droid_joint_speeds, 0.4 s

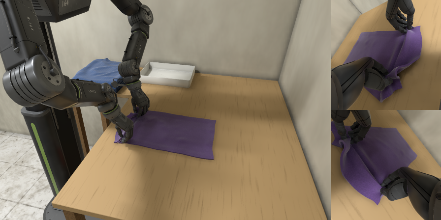R joints 36 36 -107 102 2 -58 90, 281 -100 25, -23 -6 -97, 94 24 -24, 0, tips 15 38 102, 19 51 107, 3 46 104, -11 45 102, -24 49 92. L joints 35 33 -104 100 6 -53 70, 283 72 25, -21 13 -97, -83 50 25, 1, tips 17 -36 103, 18 -52 106, 3 -47 104, -11 -47 102, -23 -49 92. Torso joints 940. Base. Camera 610 -766 612, -19 82 -54, 97 23 0

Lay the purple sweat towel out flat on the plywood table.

[-0.01, 0.03, 0.00, 0.06, -0.02, -0.03, 0.01, 0.77, 0.000, -0.017, 0.000, 0.000, 0.014, 0.000, -0.001, 0.014, 0.002, 0.000, 0.016, 0.001, 0.000, 0.017, 0.000, -0.01, 0.04, 0.00, 0.04, -0.02, -0.01, 0.01, 0.75, 0.000, 0.013, 0.000, -0.001, -0.010, 0.000, 0.001, -0.010, 0.000, 0.000, -0.010, 0.000, 0.000, -0.008, 0.000, 0.000, 0.000, 0.000, 0.000]
